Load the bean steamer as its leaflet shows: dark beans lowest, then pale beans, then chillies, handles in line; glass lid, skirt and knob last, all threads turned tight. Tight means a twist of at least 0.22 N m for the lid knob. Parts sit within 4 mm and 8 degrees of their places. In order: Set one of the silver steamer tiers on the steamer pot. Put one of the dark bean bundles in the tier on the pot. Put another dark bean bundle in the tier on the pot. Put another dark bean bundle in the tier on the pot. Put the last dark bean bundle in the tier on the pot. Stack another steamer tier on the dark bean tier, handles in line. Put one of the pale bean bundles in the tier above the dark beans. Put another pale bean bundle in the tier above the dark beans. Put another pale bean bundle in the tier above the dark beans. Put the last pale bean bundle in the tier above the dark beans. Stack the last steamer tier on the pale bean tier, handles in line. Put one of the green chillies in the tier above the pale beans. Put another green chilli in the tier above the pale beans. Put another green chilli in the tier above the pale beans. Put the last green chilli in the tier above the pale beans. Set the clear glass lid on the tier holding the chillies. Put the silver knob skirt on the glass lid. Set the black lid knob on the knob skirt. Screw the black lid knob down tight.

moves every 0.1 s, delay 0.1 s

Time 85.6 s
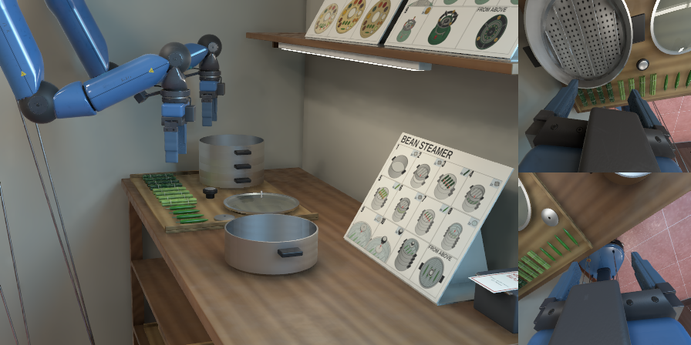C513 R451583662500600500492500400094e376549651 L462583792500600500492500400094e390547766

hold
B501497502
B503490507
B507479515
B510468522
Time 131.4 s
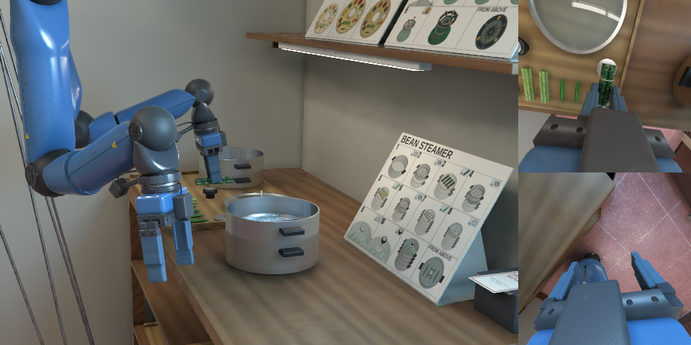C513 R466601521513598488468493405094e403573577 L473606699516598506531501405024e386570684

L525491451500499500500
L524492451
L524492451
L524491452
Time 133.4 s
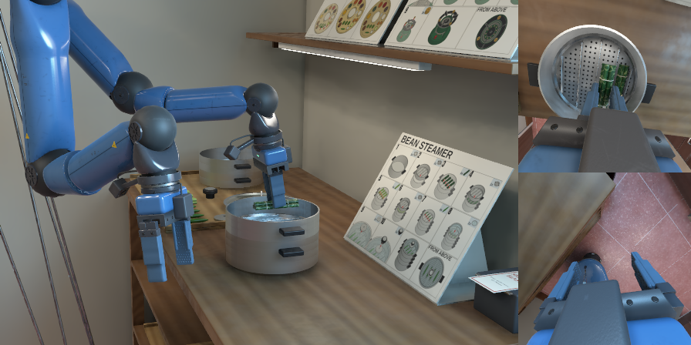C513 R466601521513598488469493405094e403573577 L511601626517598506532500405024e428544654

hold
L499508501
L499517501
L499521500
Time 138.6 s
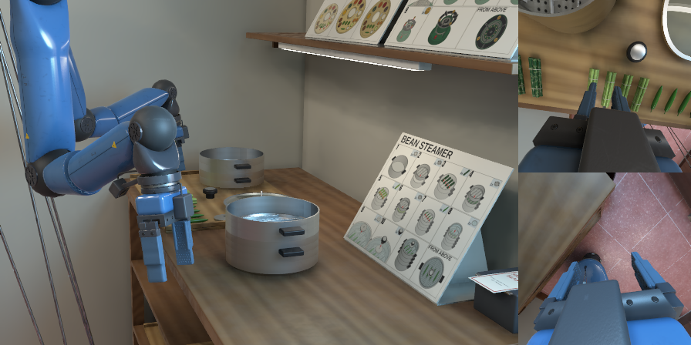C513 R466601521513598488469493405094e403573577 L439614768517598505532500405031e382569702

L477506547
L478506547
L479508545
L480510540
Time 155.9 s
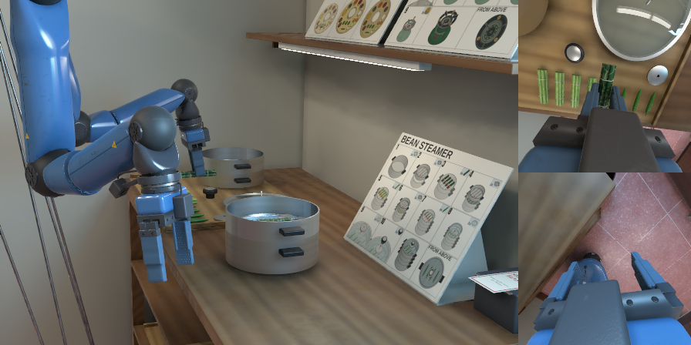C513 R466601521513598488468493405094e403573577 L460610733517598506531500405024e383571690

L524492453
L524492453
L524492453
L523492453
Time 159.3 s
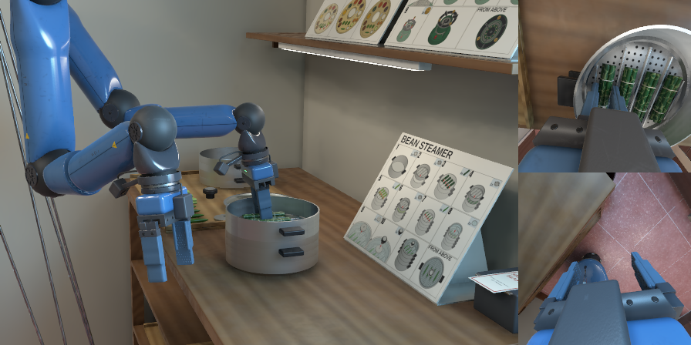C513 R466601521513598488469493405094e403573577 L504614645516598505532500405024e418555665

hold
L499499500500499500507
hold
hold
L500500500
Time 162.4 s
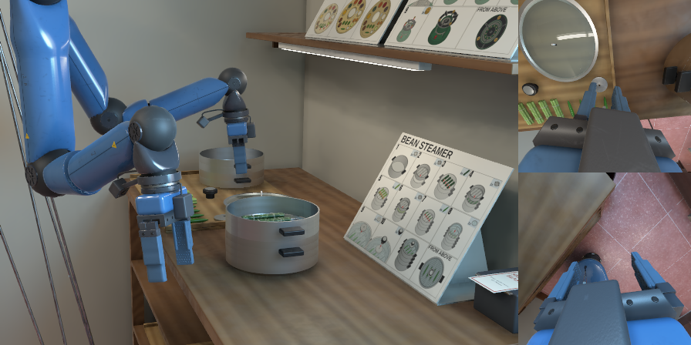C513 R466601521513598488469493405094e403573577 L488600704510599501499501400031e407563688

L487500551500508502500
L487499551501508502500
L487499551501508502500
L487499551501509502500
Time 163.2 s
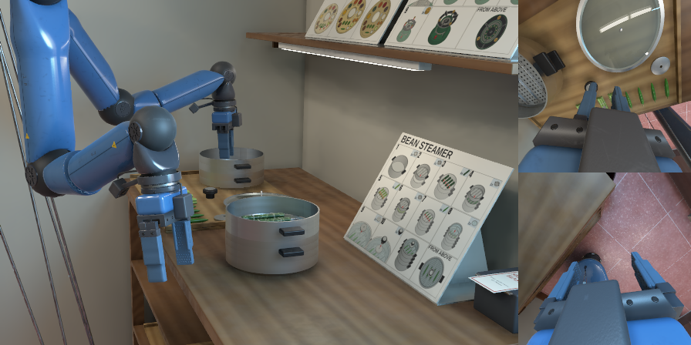C513 R466601521513598488469493405094e403573577 L477600749505600500474501403031e408558707

L487500549500511502500
L488501546501513503500
L489503543501509502500
L491505538
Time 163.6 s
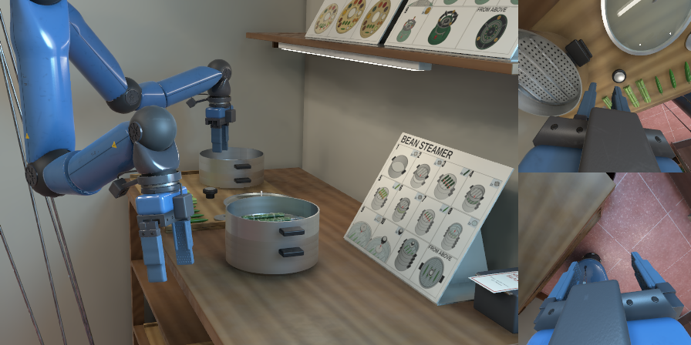C513 R466601521513598488469493405094e403573577 L471600770501600499458499409031e410552719

L493509528501501500500
L495511517
L498507507
hold
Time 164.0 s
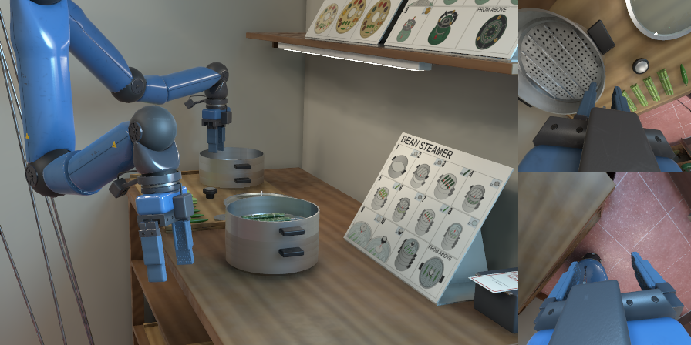C513 R466601521513598488469493405094e403573577 L467604783500600500455500411031e411547726

hold
L500500500
L500500500
hold
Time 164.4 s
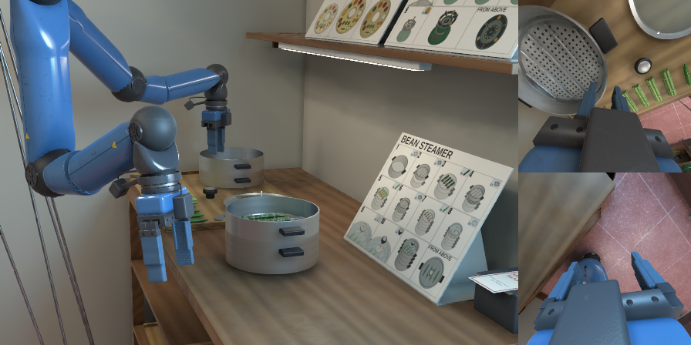C513 R466601521513598488469493405094e403573577 L467605784500600500455500411031e411546726

hold
hold
L500509500
L500518500
L500521500
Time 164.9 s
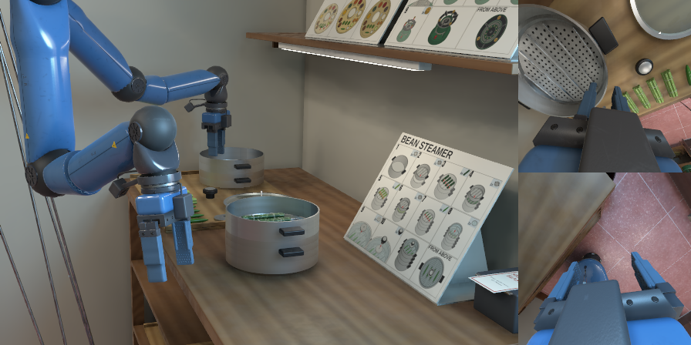C513 R466601521513598488469493405094e403573577 L467607784500600500455500410031e411546727

L500520500
L500518500
L499516500
L499509499
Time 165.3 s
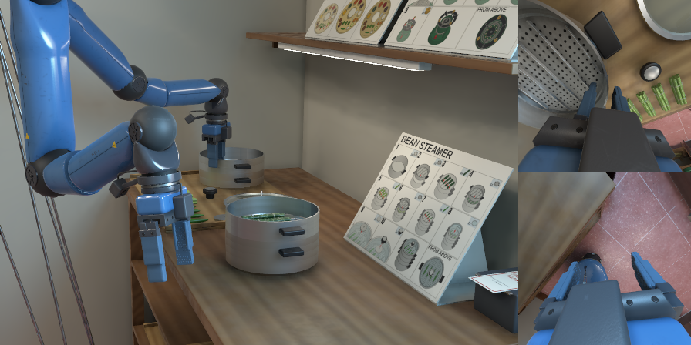C513 R466601521513598488469493405094e403573577 L468616784500600500455500410031e412545727

hold
L500500500
hold
hold
L500499500500500500469
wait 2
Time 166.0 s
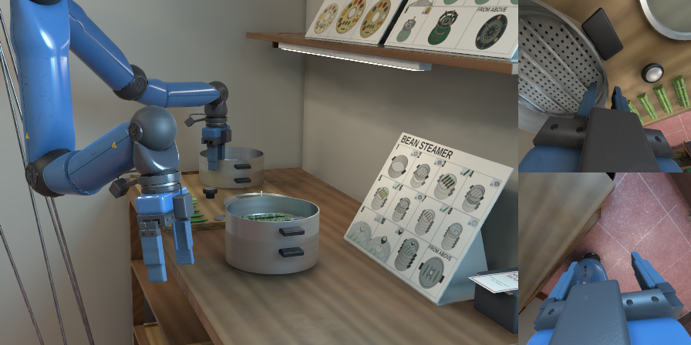C513 R466601521513598488469493405094e403573577 L467617784500600500455500410031e412545727

hold
hold
hold
L500500500
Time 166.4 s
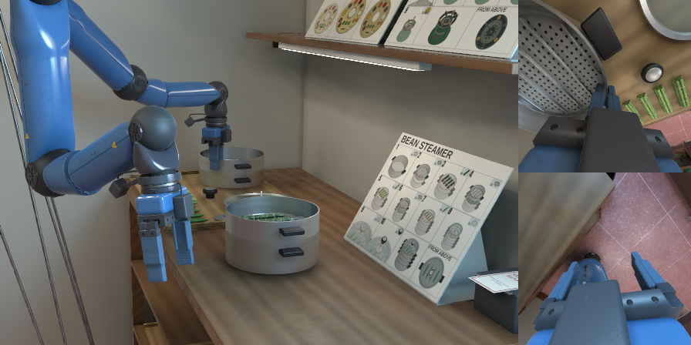C513 R466601521513598488469493405094e403573577 L467617784500600500456500410009e412545727

hold
L500499500
L500490500500500500500
L500481499
L501478493
L502479486
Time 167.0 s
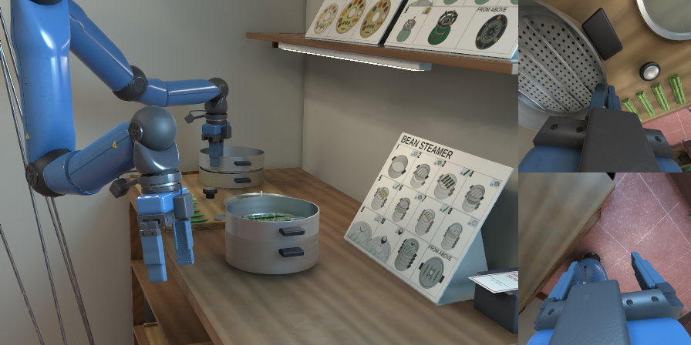C513 R466601521513598488469493405094e403573577 L467614783500600499456499410009e412546727

L503483480
L504488475
L506490468
L507491462
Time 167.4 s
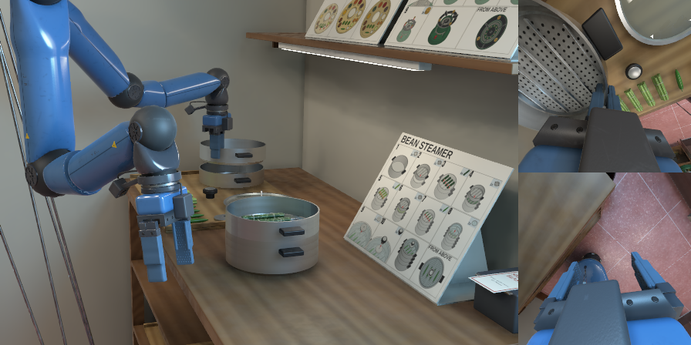C513 R466601521513598488468493405094e403573577 L469606773500600500456500410009e410552719

L507491454500500500500
L508491448
L509491446
L509492445
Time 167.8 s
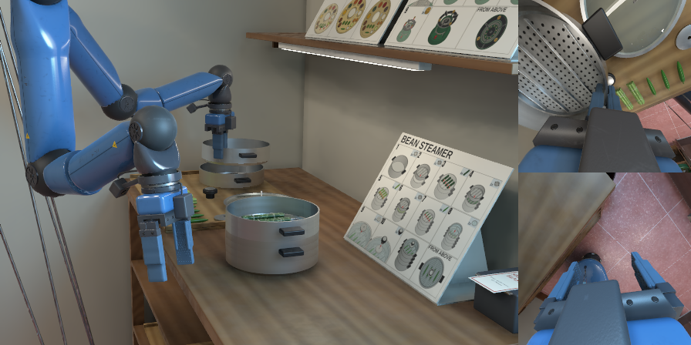C513 R466601521513598488468493405094e403573577 L472603756500600500456500410009e408557710

L509492445500500499500
L509491446500500498500
L510491446501500496500
L510492446501501495500
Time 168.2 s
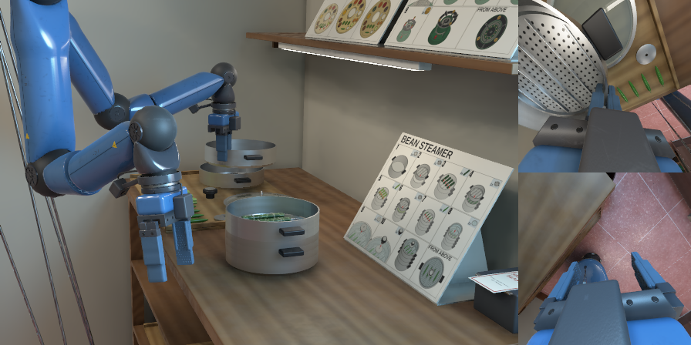C513 R466601521513598488468493405094e403573577 L476599731501600500456500410009e406562699

L510492446501501495500
L510491446500500496500
L510491446499500497500
L510491446499500497500
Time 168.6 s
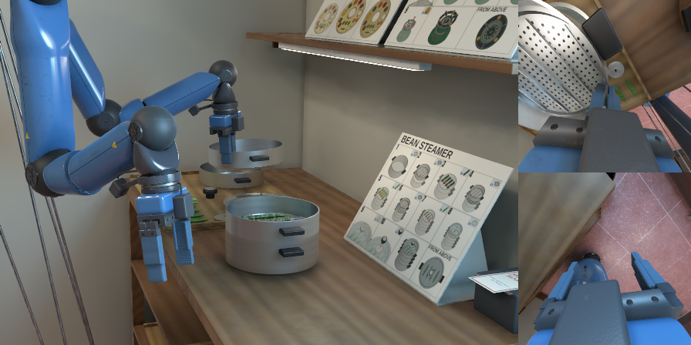C513 R466601521513598488468493405094e403573577 L481596707507600501456504410009e403564690

L509492446499500497500
L509492446
L510491445499501498500
L509490445498501499500
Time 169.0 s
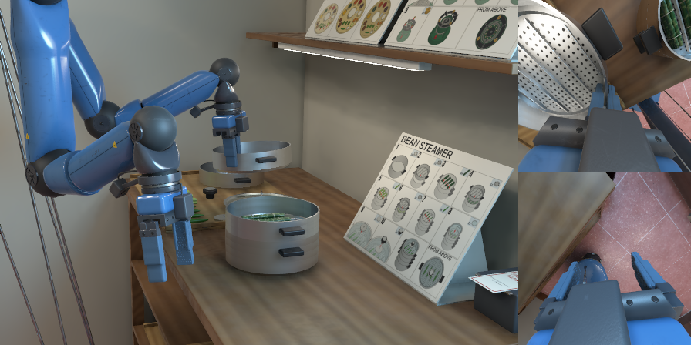C513 R466601521513598488469493405094e403573577 L485593683510599499456504410009e405564682

L509491445
L509491446499500500500
L509491446499500500500
L508491446499500501500
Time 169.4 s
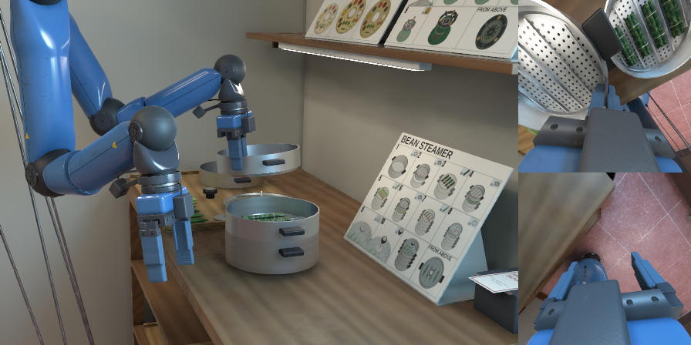C513 R466601521513598488468493405094e403573577 L490589659510599497456502410009e410561673

L507491446500500503500
L508491446500501503500
L508491447501501504500
L507492448502500504500
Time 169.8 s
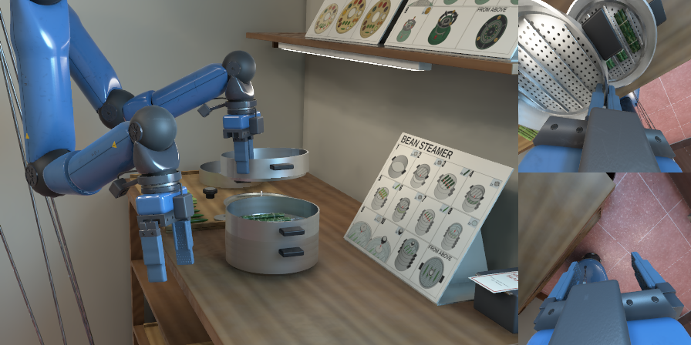C513 R466601521513598488468493405094e403573577 L493586635506600495456499410009e419554662

L507495451502500503500
L506499457501500502500
L504504469501500501500
L503507481
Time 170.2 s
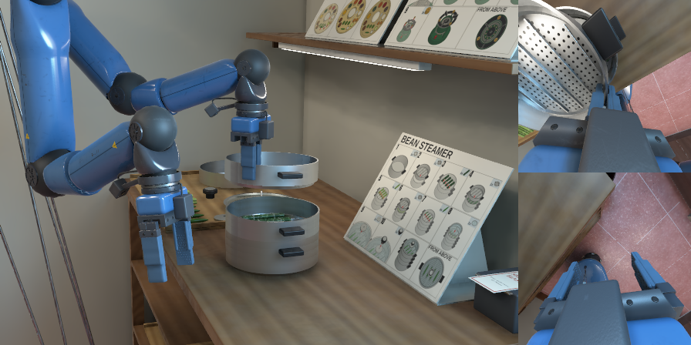C513 R466601521513598488468493405094e403573577 L497584611499600497456497410009e428541648

L501505492
L500501499500500500500
hold
hold
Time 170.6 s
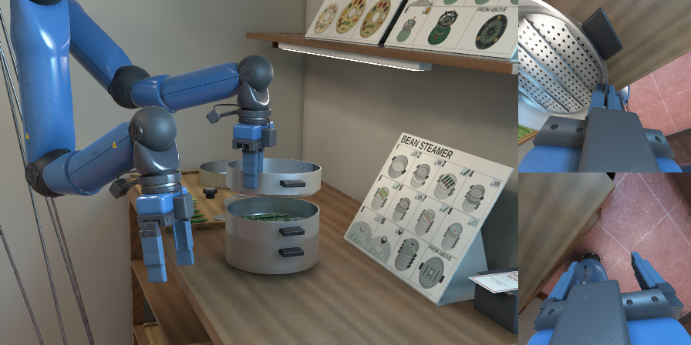C513 R466601521513598488469493405094e403573577 L497587608499600497456497410009e428540647

L500499500501500499500
hold
hold
hold
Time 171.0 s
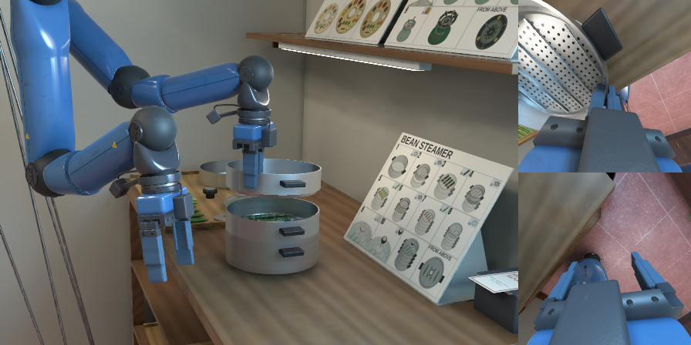C513 R466601521513598488469493405094e403573577 L497587608499600498456497410009e428540647

L500507500
L500515499500499500500
L500519499
L500518499
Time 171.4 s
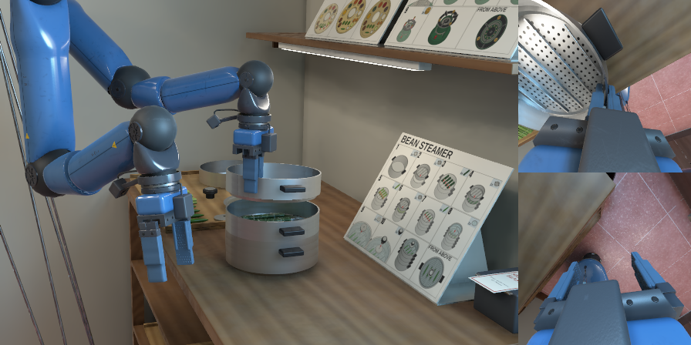C513 R466601521513598488469493405094e403573577 L497591608499600497456497410009e428540647

L500515500
L500510500
L500506502
L501505504502500499500
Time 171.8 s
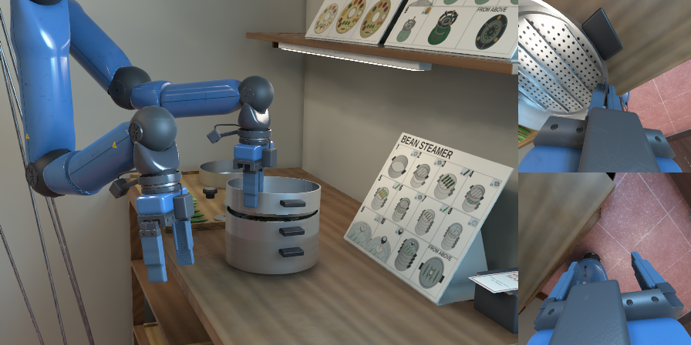C513 R466601521513598488469493405094e403573577 L498597607499600497456497410009e428540647

L501505503504500498500
L500506501504500498500
L500505499504500498500
L499504498
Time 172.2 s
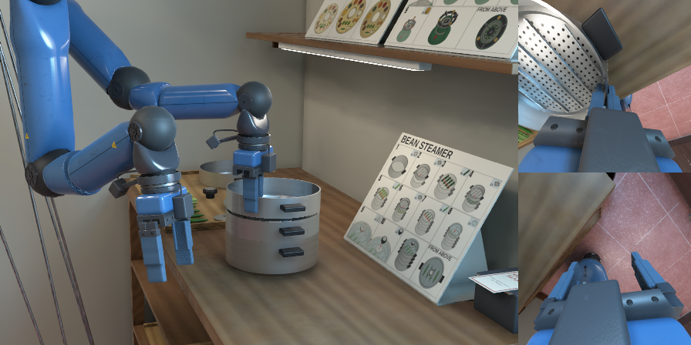C513 R466601521513598488468493405094e403573577 L498600608501600501456501410009e427540647

L499502498
hold
hold
hold
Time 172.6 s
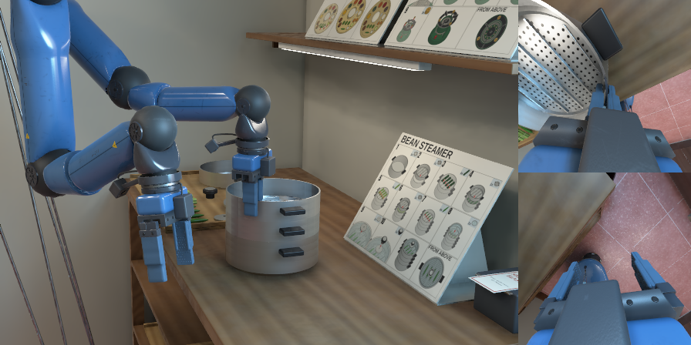C513 R466601521513598488469493405094e403573577 L498601608502600503457503410009e427540646

hold
L500500500500500500522
hold
hold
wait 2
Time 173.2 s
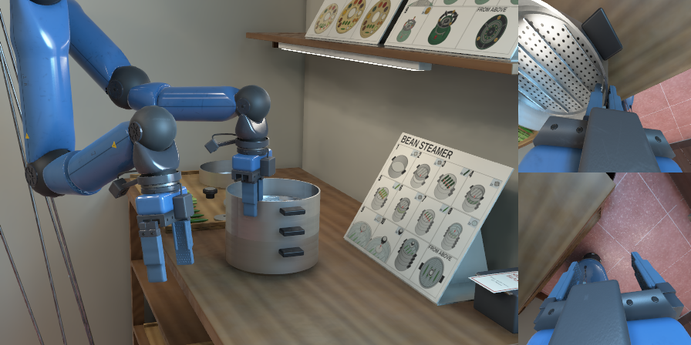C513 R466601521513598488468493405094e403573577 L498601608502600503457503410020e427540646

hold
L500494500
L500483500
L499474502
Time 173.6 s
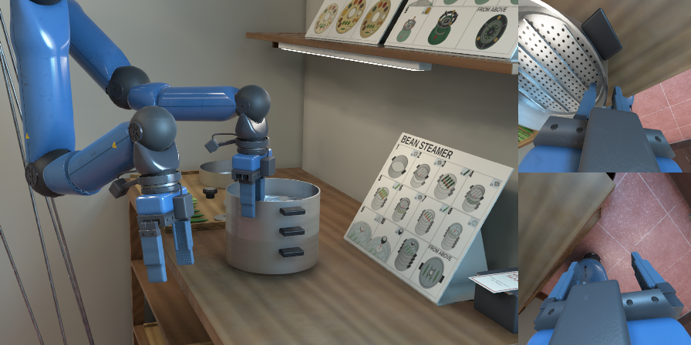C513 R466601521513598488468493405094e403573577 L498601608502600503457503410031e427540646

L497470507
L493474516500498499500
L489482529499495497500
L485491540497493495500
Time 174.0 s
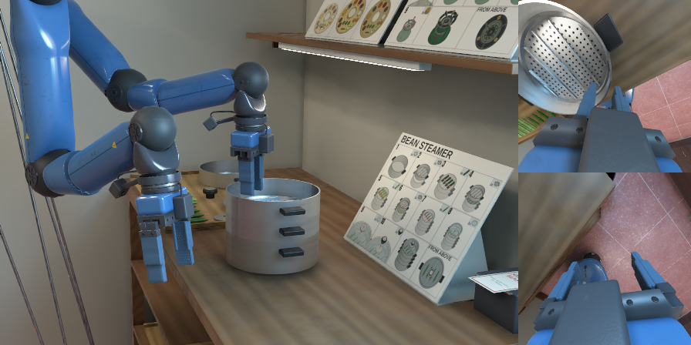C513 R466601521513598488469493405094e403573577 L496589611503600503458503410031e426543648

L482496548496491494500
L480500551497491494500
L480503552498492495500
L480507552499492496500
